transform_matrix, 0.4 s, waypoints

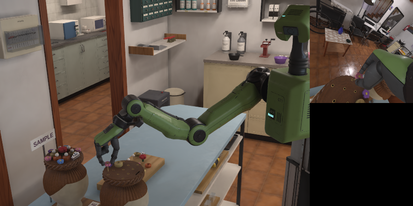R 727 -154 1101, 3 0 -100, 100 0 3, 9, tips 16 30 124, 15 61 126, 6 45 63, -10 43 56. Base. Camera 979 1012 1734, -33 -88 -33, -93 36 -3
matrix: -0.001 1.000 0.030 0.727 1.000 0.001 0.000 -0.154 0.000 0.030 -1.000 1.101; gripper: 0.009; thumb: 0.016 0.030 0.124; index: 0.015 0.061 0.126; middle: 0.006 0.045 0.063; ring: -0.010 0.043 0.056
base: 0.000 0.000 0.000

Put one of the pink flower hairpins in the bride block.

matrix: -0.015 0.999 0.031 0.729 1.000 0.015 0.001 -0.148 0.001 0.031 -1.000 1.090; gripper: 0.000; thumb: 0.018 0.056 0.114; index: 0.021 0.033 0.113; ring: -0.010 0.044 0.056
